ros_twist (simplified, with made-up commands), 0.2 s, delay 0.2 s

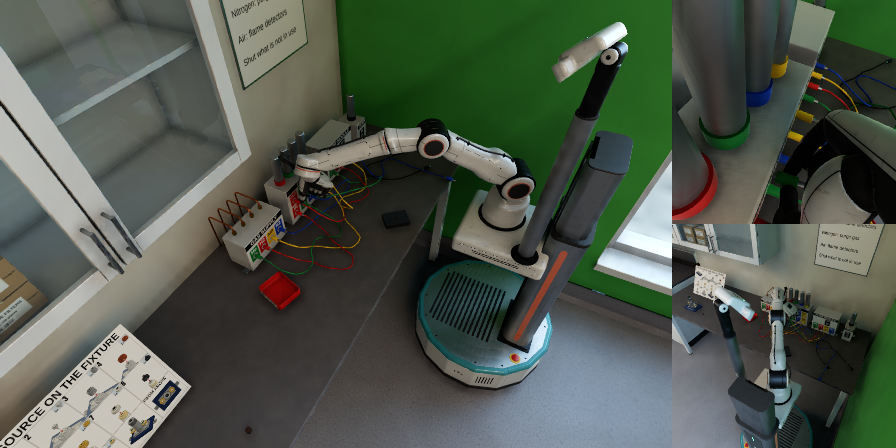R 774 281 937, 34 22 -92, -1 -97 -23, 0, tips 21 60 150, 25 82 159, 9 64 89, -15 61 79, -31 60 72. Base. Camera -7 1182 2049, 39 -55 -73, -86 -51 -7

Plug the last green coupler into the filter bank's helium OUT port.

twist: {linear: {x: -0.009, y: 0.003, z: 0.000}, angular: {x: 0.00, y: 0.00, z: 0.00}}
gripper: {position: 0.000}
thumb: {thumb_x: -0.019, thumb_y: -0.112, thumb_z: 0.064}
index: {index_x: -0.028, index_y: 0.120, index_z: 0.080}
middle: {middle_x: 0.000, middle_y: -0.008, middle_z: 0.043}
ring: {ring_x: 0.004, ring_y: -0.012, ring_z: 0.028}
little: {little_x: 0.004, little_y: -0.013, little_z: 0.038}
cmd_vel: {linear: {x: 0.000, y: 0.000}, angular: {z: 0.00}}
